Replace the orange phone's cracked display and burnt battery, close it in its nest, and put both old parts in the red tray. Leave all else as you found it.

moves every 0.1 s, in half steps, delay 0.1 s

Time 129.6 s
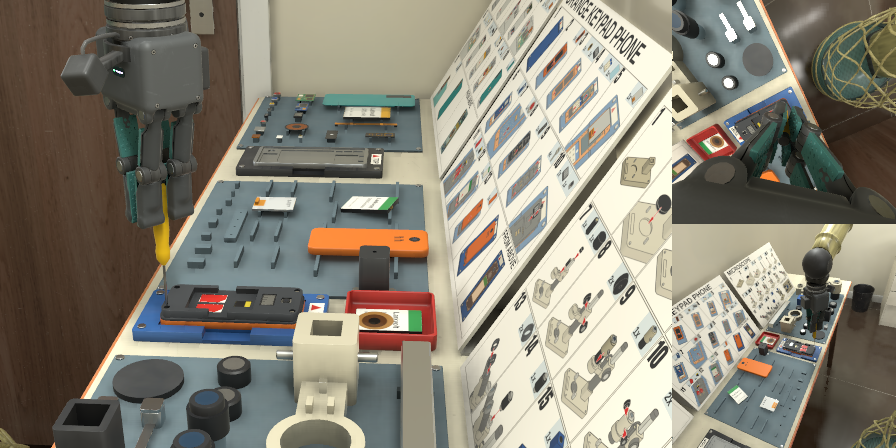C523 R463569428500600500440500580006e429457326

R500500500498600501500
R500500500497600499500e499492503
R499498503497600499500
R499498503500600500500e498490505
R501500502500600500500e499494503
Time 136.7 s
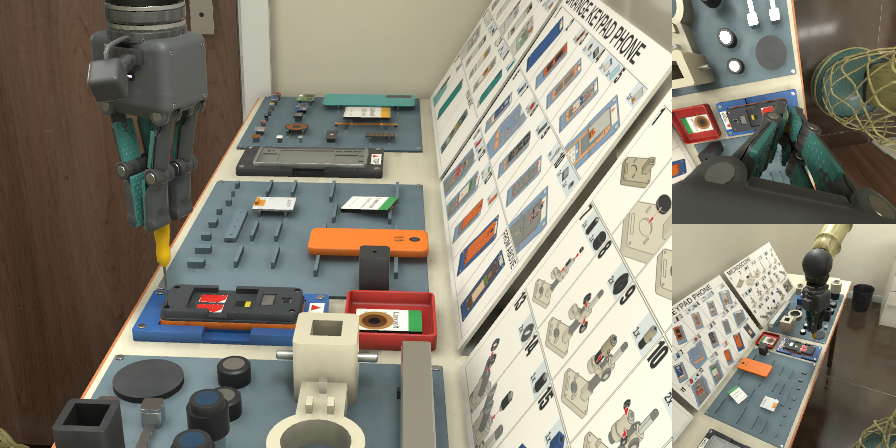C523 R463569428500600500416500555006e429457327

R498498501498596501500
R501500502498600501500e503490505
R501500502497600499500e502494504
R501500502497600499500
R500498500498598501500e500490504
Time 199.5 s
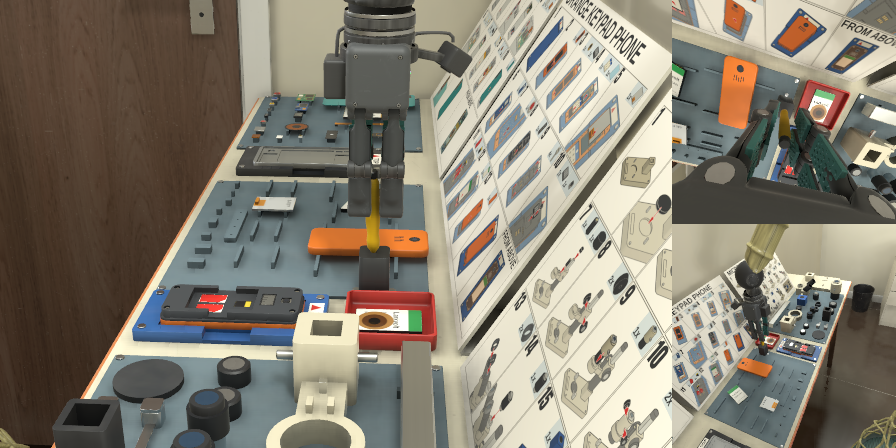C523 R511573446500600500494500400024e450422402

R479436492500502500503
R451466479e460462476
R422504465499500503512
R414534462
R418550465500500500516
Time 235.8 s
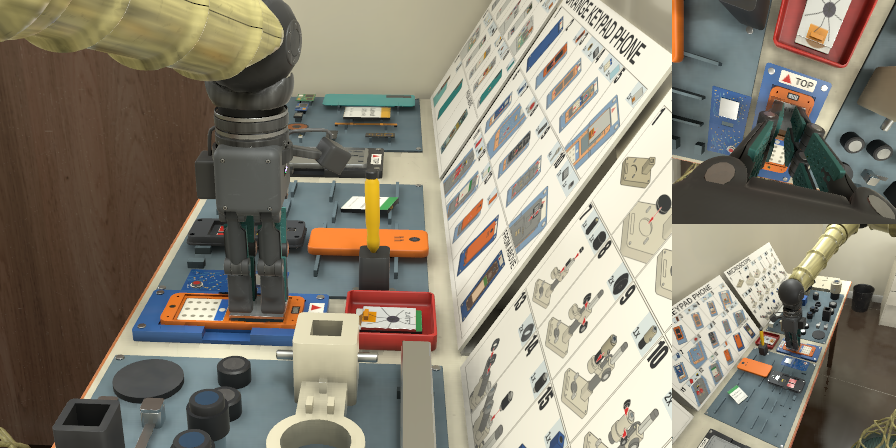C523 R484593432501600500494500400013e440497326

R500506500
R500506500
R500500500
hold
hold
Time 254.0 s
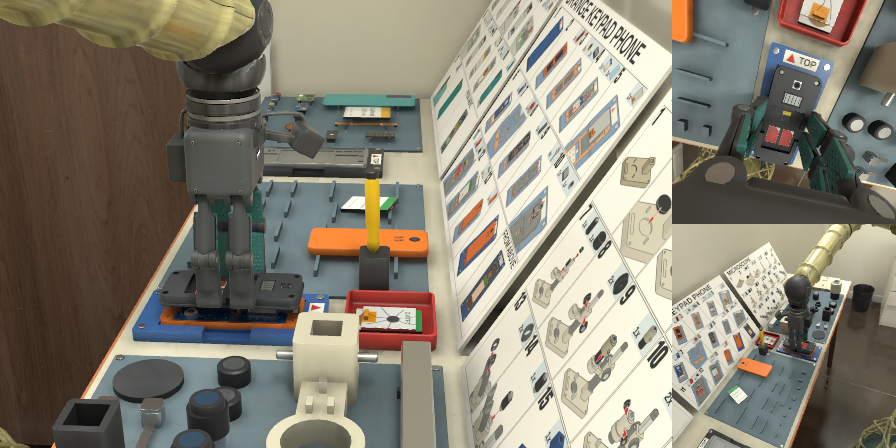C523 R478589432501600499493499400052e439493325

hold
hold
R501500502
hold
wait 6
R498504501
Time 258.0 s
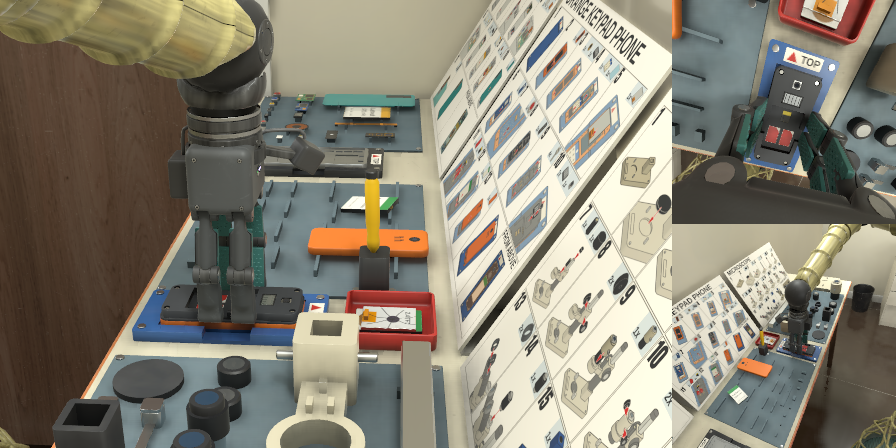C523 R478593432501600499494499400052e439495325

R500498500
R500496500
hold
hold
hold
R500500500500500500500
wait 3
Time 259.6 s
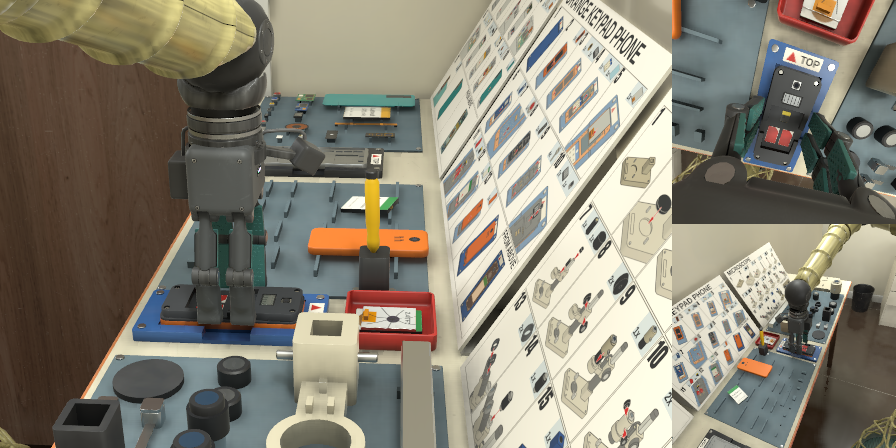C523 R478593432501600500494500400060e439494325

R502456504499500498492
R514438507e498472501
R526428512501500502485e499470503
R536422516e505462511
R544420519501500502491e514464520
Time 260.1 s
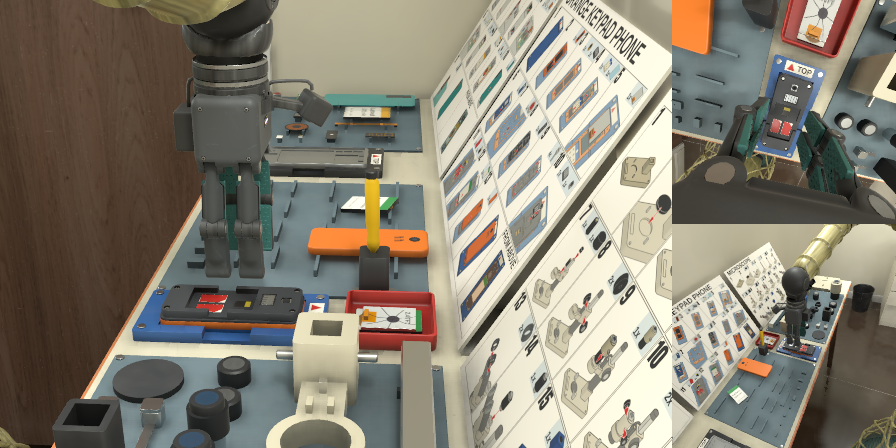C523 R481580433502600500493500400042e439488326

R553422524e518460525
R558434526e524468533
R569456530498500501497e535484543
R579474534e543492551
R574494532500500500500e540498548
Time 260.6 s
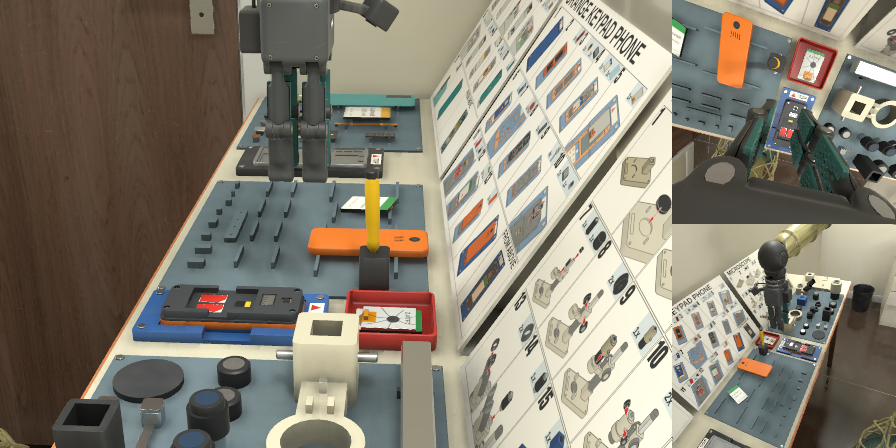C523 R496561440501600500493500400030e445479333

R562502529e532500540
R544502519e522502529
R527502512e516506519
R514502507
hold
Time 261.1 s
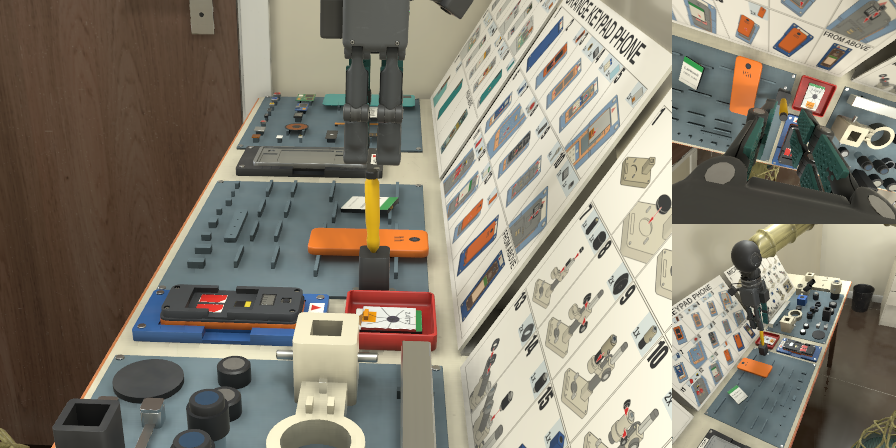C523 R511560446500600500493500400030e453480343

hold
hold
hold
hold
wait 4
R495512498501500497500
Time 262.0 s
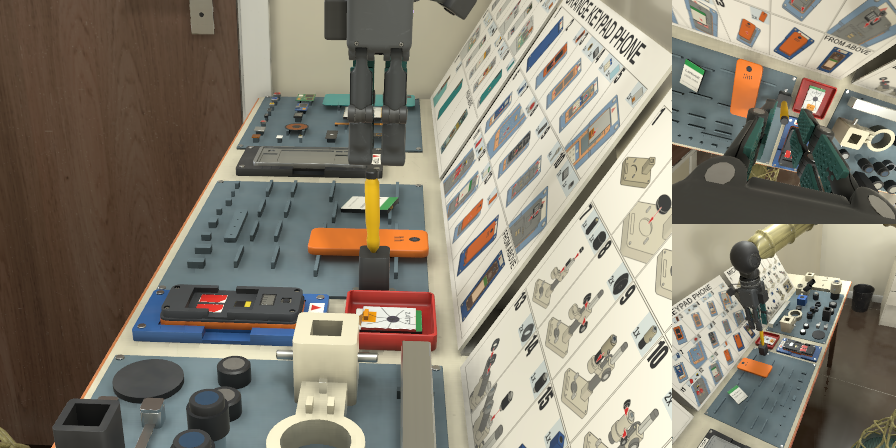C523 R511561446500600500493500400030e453480344

R490524498503500492500
R492532497
R497534499
R501536502e506522504
R502532504499500498500e506524504
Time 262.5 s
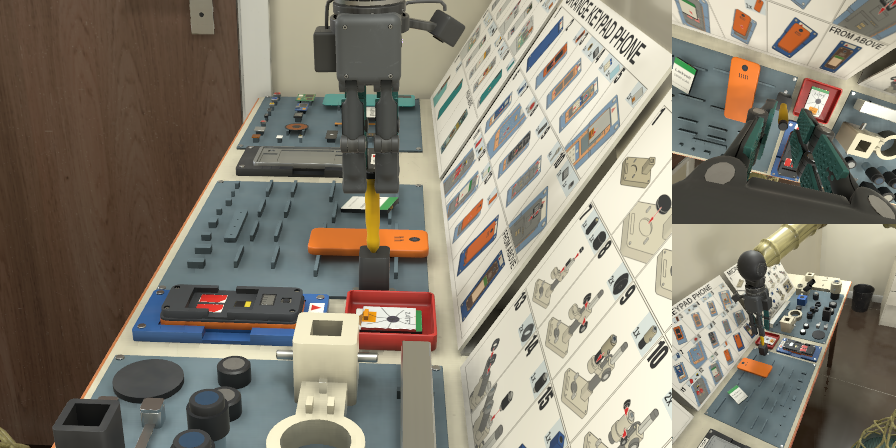C523 R510568446504600501493501400030e452482342

R500526500e502514499
R500520500
hold
R501504502
R500500500
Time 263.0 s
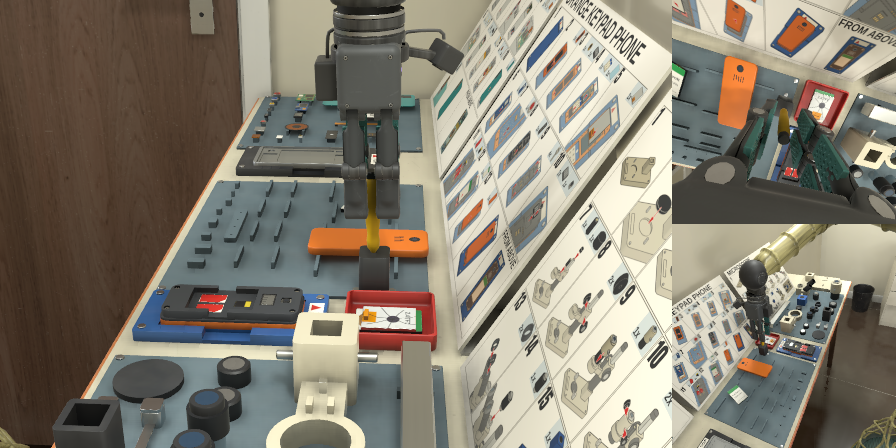C523 R511574446505600501493501400030e453486343

hold
hold
hold
R500500500500500500470
hold
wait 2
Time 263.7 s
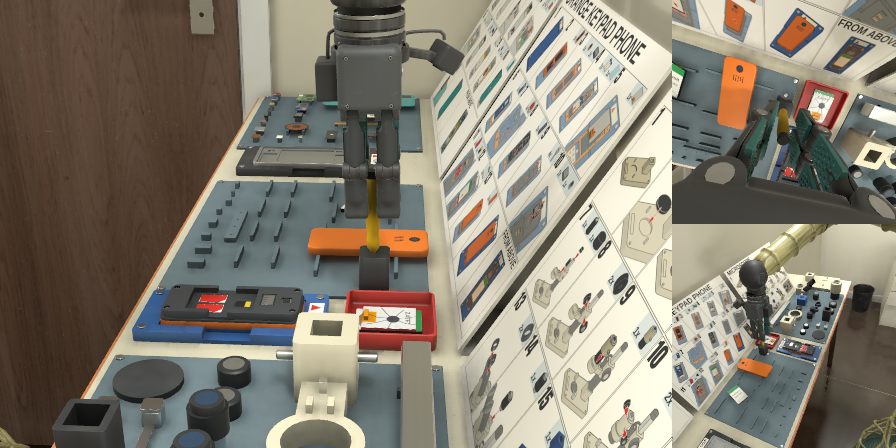C523 R511574446505600501493501400016e453486342

hold
hold
hold
hold
R505490502498500505500
R508478503498500510500
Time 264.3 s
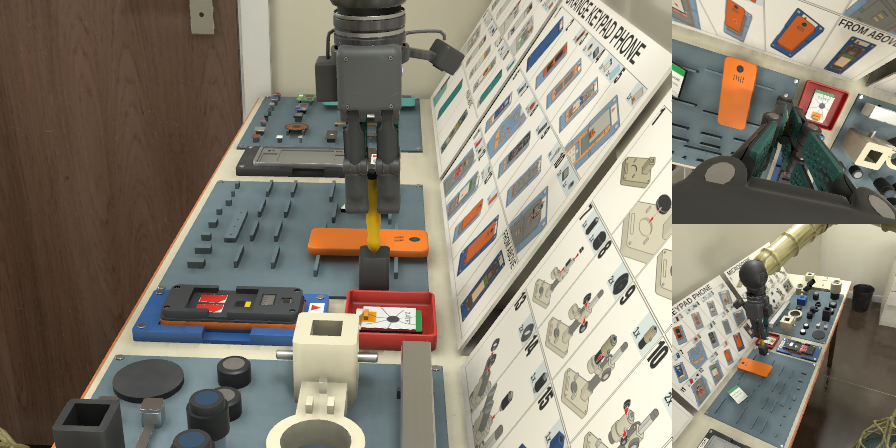C523 R511574446505600501493502400007e453486342

R505466502
R501458502e498486501
R498456501
R498464501500492500500
R497480499500456500500e497496497
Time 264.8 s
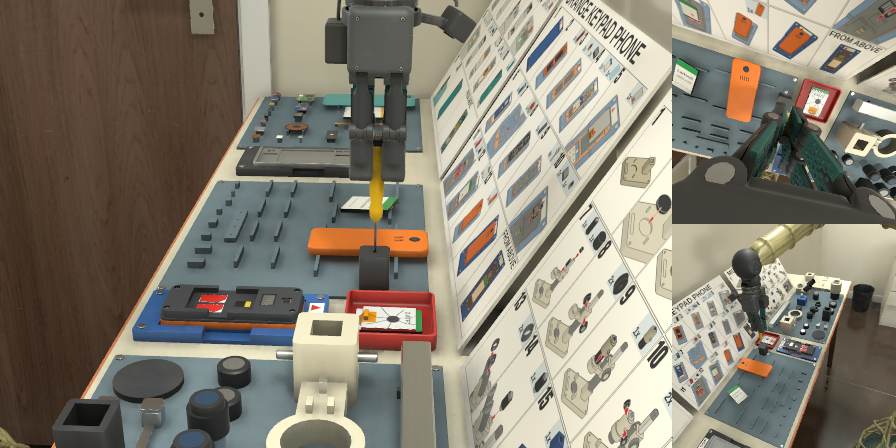C523 R511565446501600500493500400007e453482344

R495492498500418500500e498508496
R492498497500400500500e497510493
R489498494503396501500
R485502491503396501500e491512486
R482502491502396499500e491514486
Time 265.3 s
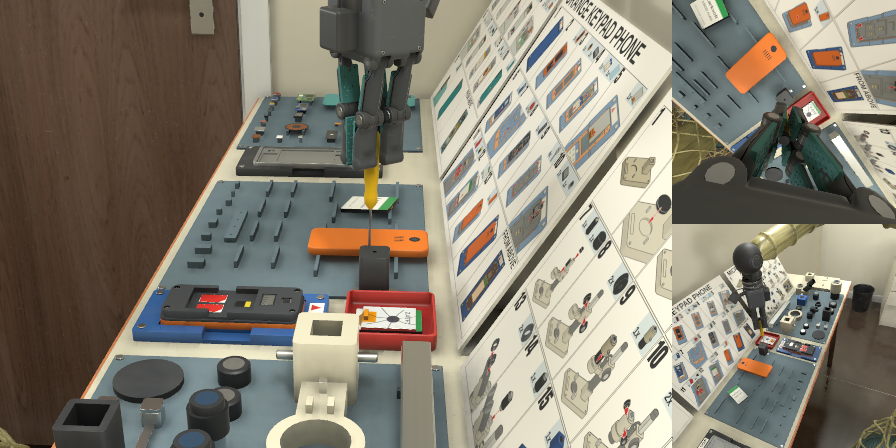C523 R510562445500600500561500421007e452482342

R480504490500398500500e490512483
R479504488500398500500e487506482
R477504489502396499500e484506479
R474504488503396501500e483508477
R474506486503396501500e484508479
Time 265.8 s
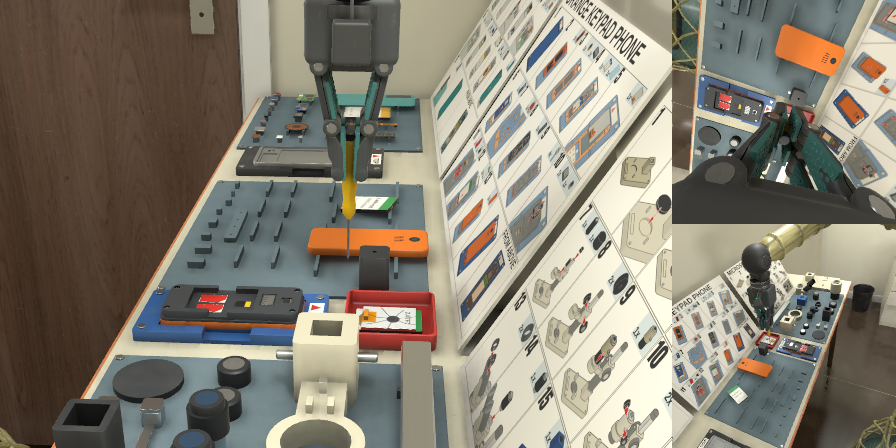C523 R504563442500600500600500507007e449485337

R476508487500398500500e487510482
R474508488500398500500e488512484
R476506487503396501500e485510483
R476508487503396501500e485510483
R479508488502398499500e487508486
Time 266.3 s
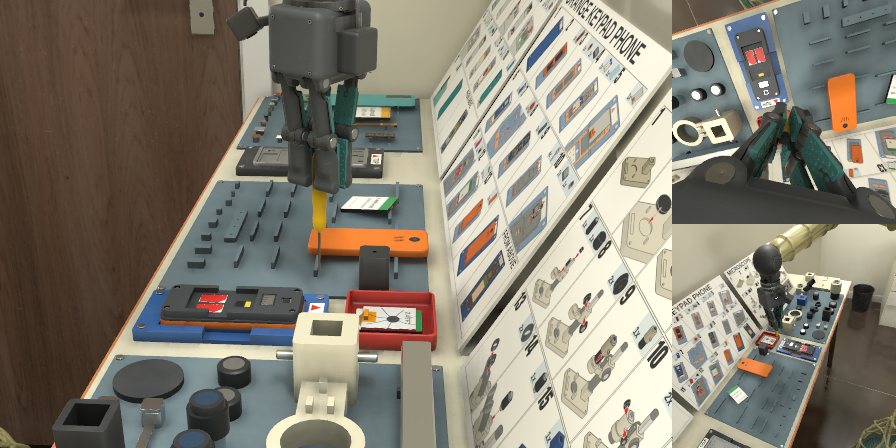C523 R497565438500600500549500587007e445488332

R480508490502396499500e487506486
R483506492502396499500e488506488
R488504492500398500500e491502491
R491506495501398502500e495504494
R495504498501404502500e498504496
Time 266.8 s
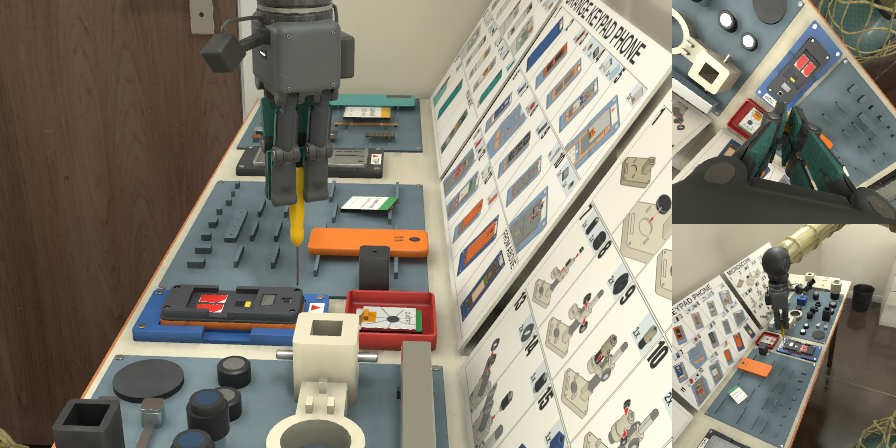C523 R493567435500600500454500589007e441489328

R497502499500440500500
R498500501500478500500
hold
hold
hold
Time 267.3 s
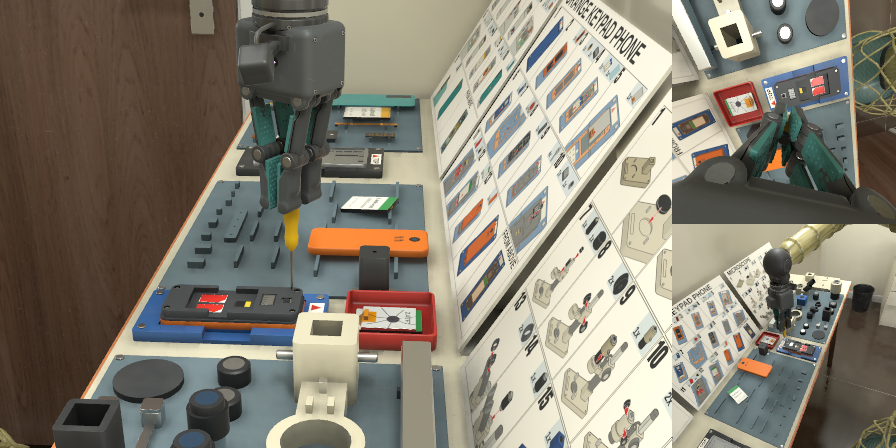C523 R492568435499600500419500558006e441490328

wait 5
R504500505
R506500508
R503502507
R502502504501500497500
R501502502
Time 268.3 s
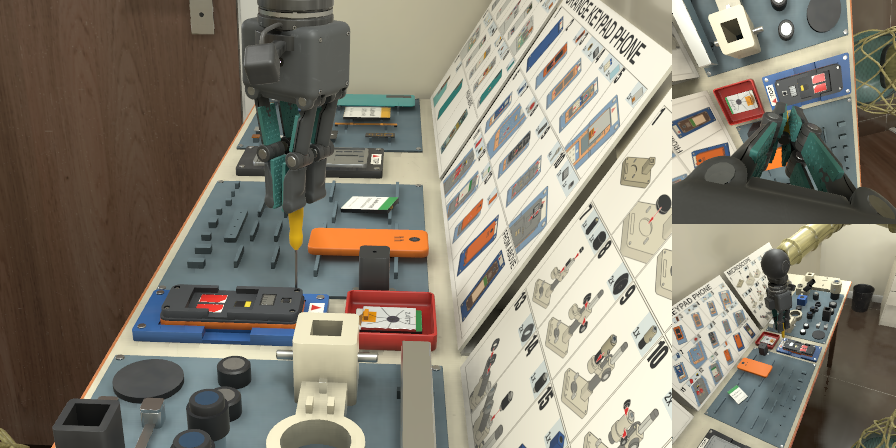C523 R493568436500600500419500559006e442490329

R500504500
R500508500
R501508502
hold
hold
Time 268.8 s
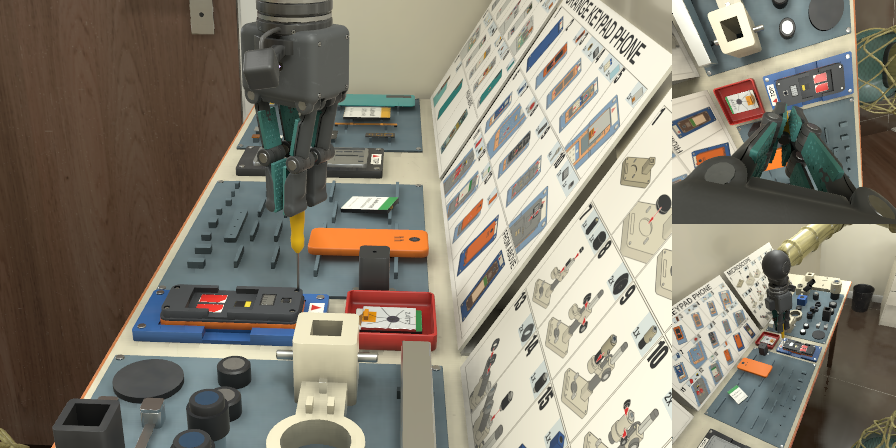C523 R493569436500600500419501559006e442490329

R498506501500542500500e499508498
R498506501500584500500
R498506501500598500500e501504502
R499506503498600501500e503508503
R501506502499602503500
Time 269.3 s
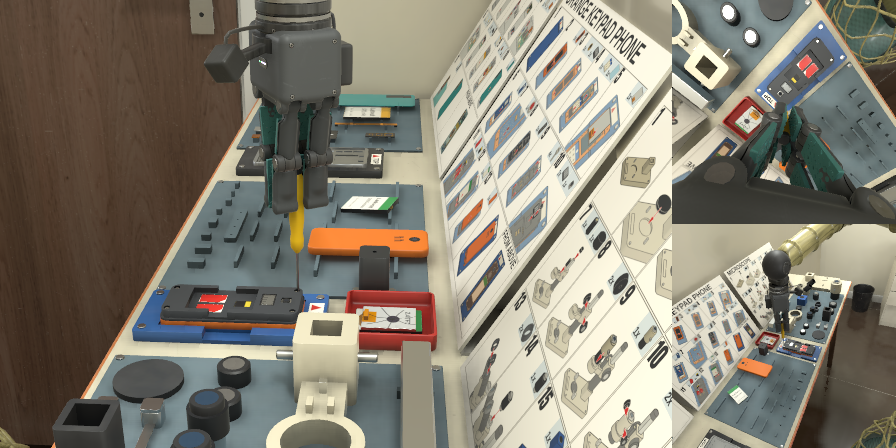C523 R493569436501600500465501594006e442490329

R501506502501602502500e500502500
R499506503500602500500e500508500
R499506503499602498500
R501506502500602500500e500504500
R501506502500600500500
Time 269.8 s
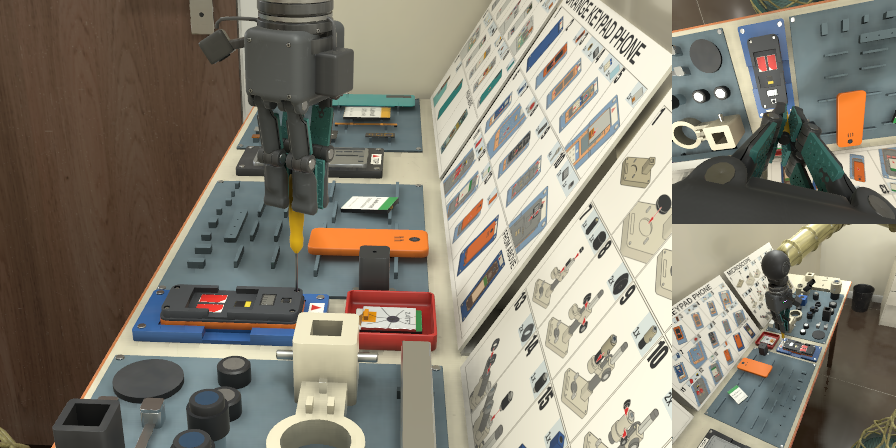C523 R493569436500600500557500582006e442489329

R501506502499600498500e500506500
R501506502499602498500
R500506500499602498500e497502497
R500506500500602500500e497504497
R500506500498602501500e499502498
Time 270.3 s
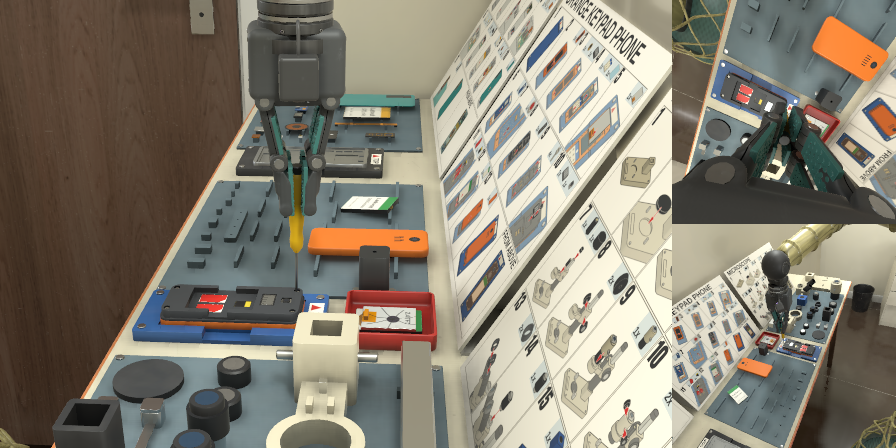C523 R493569436500600500600500501006e442489329

R501506502498600501500e503502503
R501506502497600499500
R500506500497602499500e500500500
R500506500497602499500e499506498
R500506500500602500500
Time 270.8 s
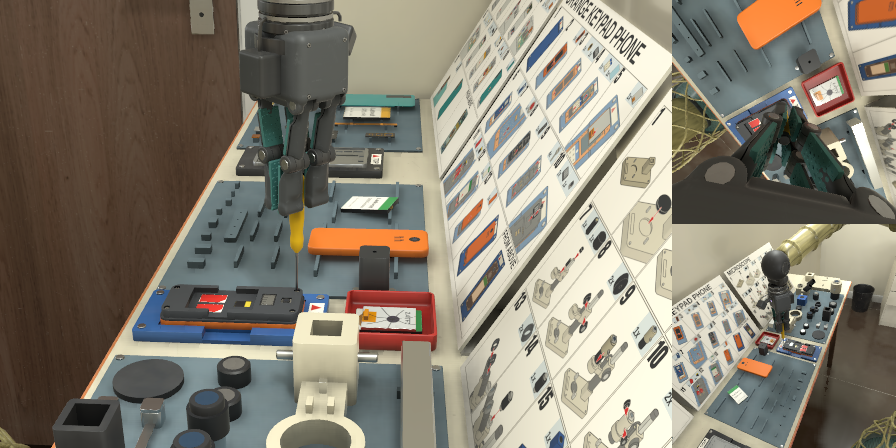C523 R493569436500600500558500419006e442489329

R500506500498600501500e499498498
R500506500497600499500e499502498
R498506501497602499500e499502498
R500506500498602501500e499500498
R500506500498600501500e500500500
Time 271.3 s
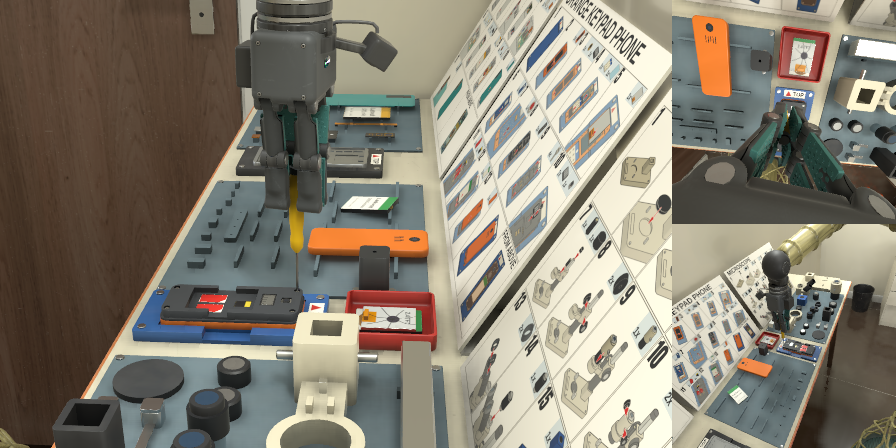C523 R493569436500600500467500406006e442489329

R500506500498602501500e500502500
R498506501497602499500e503504503
R498506501497600499500
R500506500498600501500e500498500
R500506500498592501500
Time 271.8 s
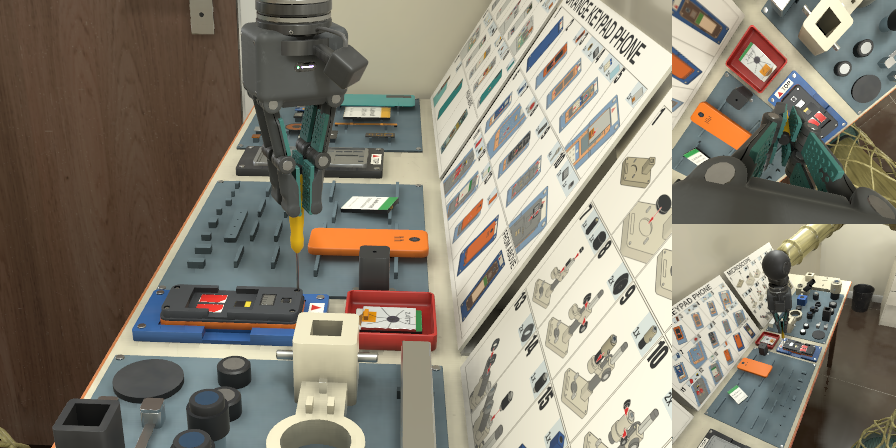C523 R493569436500600500404500472006e442488329

R500506500500556500500e501506502
R498506501500518500500
hold
hold
R501500502
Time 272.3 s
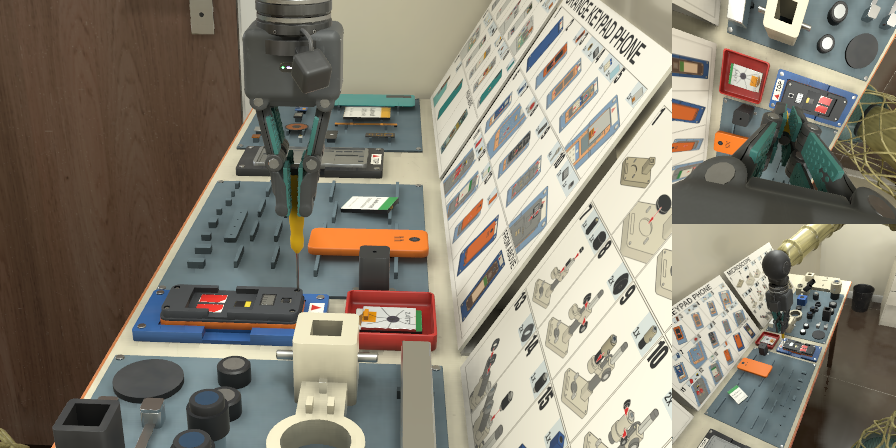C523 R493569436500600500400500505006e442488329

R501494502500494500500
R500494500500458500500e501500502
R498496501500420500500
R498498501502404499500e501504502
R501498502503402501500
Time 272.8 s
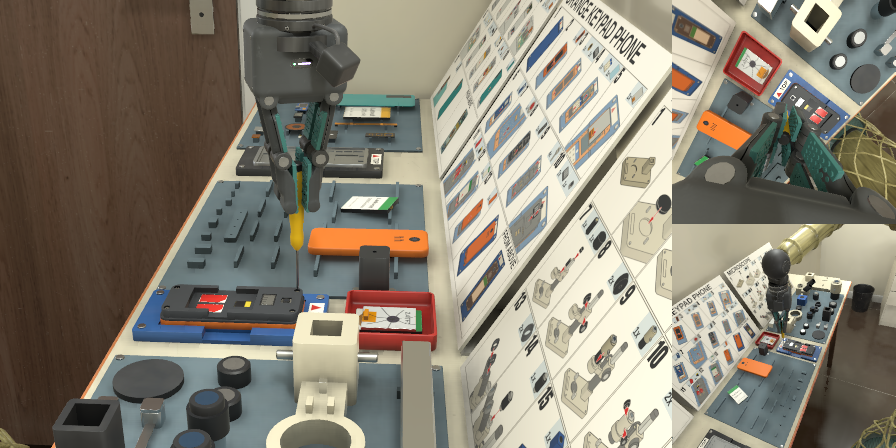C523 R493568436500600500406500465006e442487329

R500500500501400502500e499504498
R500500500500400500500
R500500500502400499500e499506498
R501498502502400499500
R498502501502400499500e499504498
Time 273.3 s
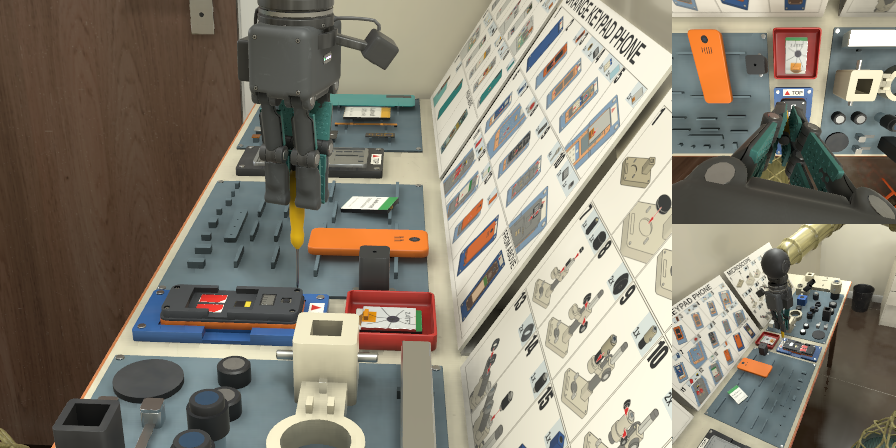C523 R493568436500600500474500404006e442488329

R500500500502400499500e500508500
R500500500500400500500e499504498
R501498502500400500500e503502503
R499498503502400499500
R501498502502400499500e499502498
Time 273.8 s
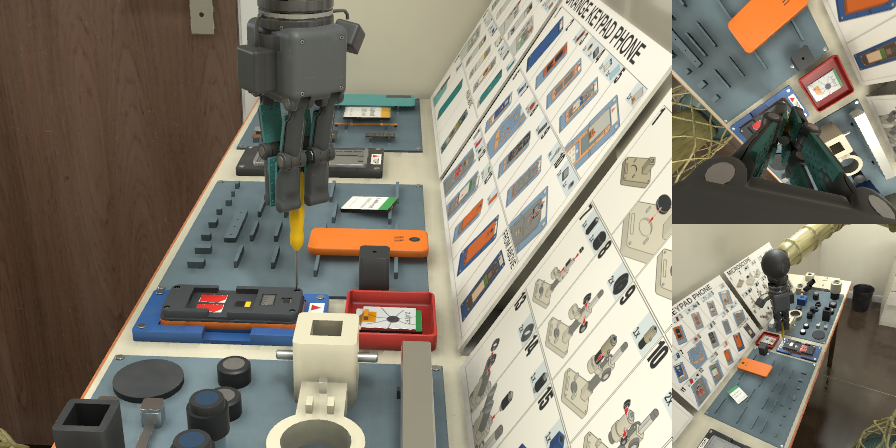C523 R493568436500600500564500423006e442489329

R498502501502400499500
R500500500503400501500e501506502
R501498502500400500500
R499500503500400500500e499500498
R498498501502400499500e500508500
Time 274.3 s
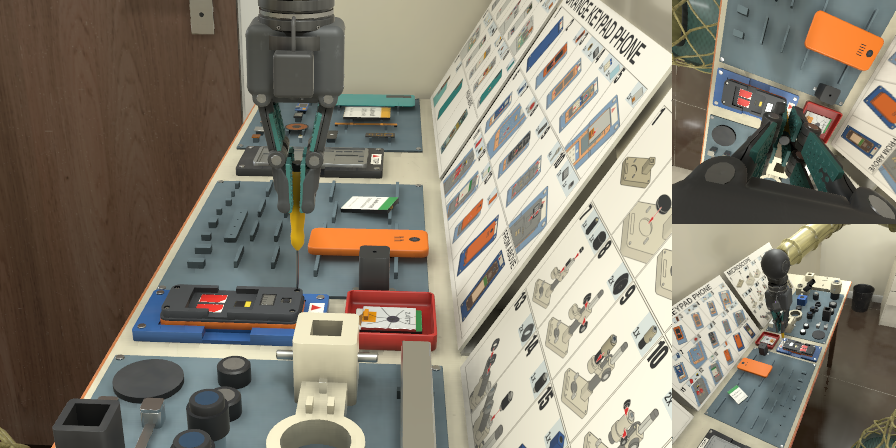C523 R493568436500600500600500508006e442489329

R500498500502400499500
R500500500502400499500e501500502
R498502501500400500500
R498500501503400501500e500506500
R501498502503400501500e498508496
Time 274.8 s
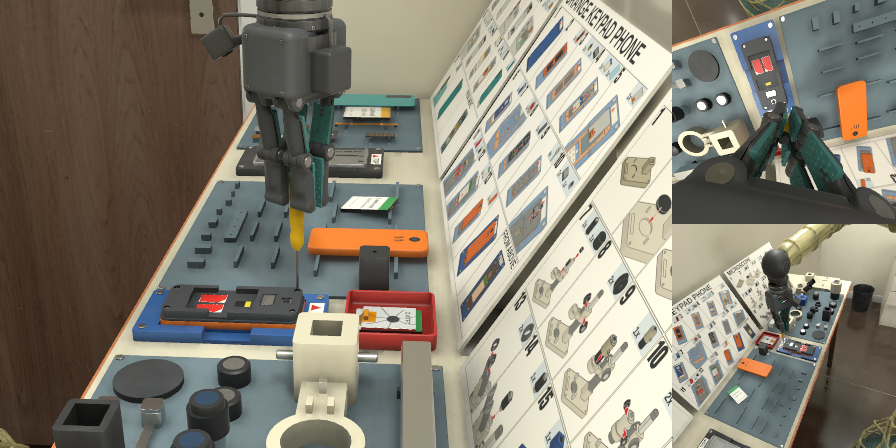C523 R493568436500600500551500586006e442490329

R500500500502402499500
R498500501502400499500e501504502
R498498501502400499500
R500500500502400499500e501504502
R500500500500400500500
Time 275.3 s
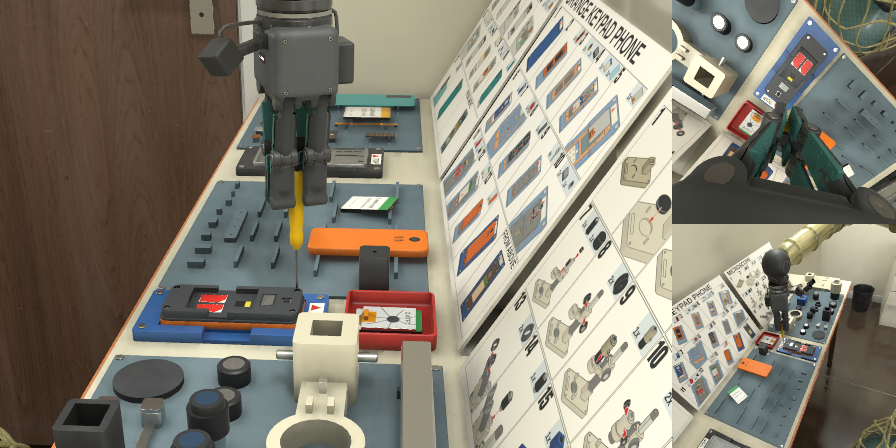C523 R493568436500600500459500591006e442490328

R500500500500410500500e500504500
R501500502500446500500
R498504501
R500504500500498500500
R498508501
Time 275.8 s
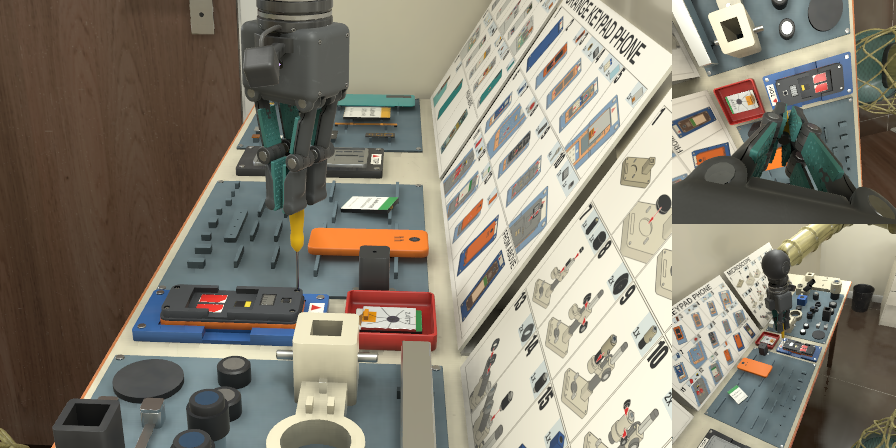C523 R493569436500600500419500559006e442491329

hold
hold
hold
hold
R501506502501542502500e499502498
